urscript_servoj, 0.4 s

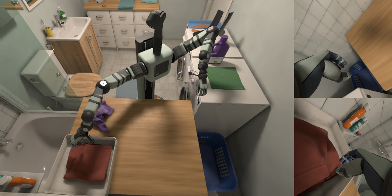R joints 149 74 19 47 72 18 -28, 306 -785 909, -2 -5 -100, -14 -99 6, 21, tips 14 29 104, 18 61 105, 4 62 105, -10 85 103. L joints 150 43 46 131 38 6 -33, 461 120 985, 13 -7 -99, -87 46 -15, 23, tips 13 -21 104, 17 -57 105, 3 -57 105, -11 -57 102. Torso joints 641. Base. Camera 784 -570 1821, -49 32 -81, 55 84 0
servoj([2.6006, 1.2909, 0.3371, 0.8252, 1.2612, 0.3084, -0.4831]) # right
rq_move(190) # right
set_thumb([0.014, 0.029, 0.104]) # right
set_index([0.018, 0.061, 0.105]) # right
set_middle([0.004, 0.062, 0.105]) # right
set_ring([-0.010, 0.085, 0.103]) # right
servoj([2.6097, 0.7504, 0.8108, 2.2787, 0.6611, 0.0994, -0.5770]) # left
rq_move(182) # left
set_thumb([0.013, -0.021, 0.104]) # left
set_index([0.017, -0.057, 0.105]) # left
set_middle([0.003, -0.057, 0.105]) # left
set_ring([-0.011, -0.057, 0.102]) # left
set_torso([0.641])
set_base([0.000, 0.000, 0.0000])

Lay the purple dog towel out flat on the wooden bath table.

servoj([2.9511, 1.4336, 0.3294, 0.8412, 1.2100, 0.4769, -0.9369]) # right
set_index([0.018, 0.062, 0.105]) # right
set_middle([0.004, 0.062, 0.106]) # right
servoj([2.6109, 0.7490, 0.8117, 2.2767, 0.6621, 0.0968, -0.5762]) # left
rq_move(181) # left
set_thumb([0.013, -0.020, 0.104]) # left
set_index([0.017, -0.058, 0.105]) # left
set_middle([0.003, -0.058, 0.105]) # left
set_torso([0.640])
set_base([0.000, 0.000, 0.0005])
